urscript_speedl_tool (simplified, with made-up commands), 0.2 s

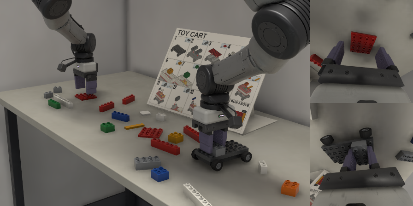R 148 437 1066, 0 100 0, -84 0 -54, 31. L -260 449 1661, 1 100 0, -56 0 83, 84. Base. Camera 488, 0 29 96, 100 0 0

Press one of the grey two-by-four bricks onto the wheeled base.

right: speedl(in_tool([0.000, 0.001, 0.002, 0.00, 0.00, 0.00]), a=5)
right: rq_move(115)
left: speedl(in_tool([0.000, 0.000, 0.000, 0.00, 0.00, 0.00]), a=5)
left: rq_move(27)
set_base([0.000, 0.000, 0.00])
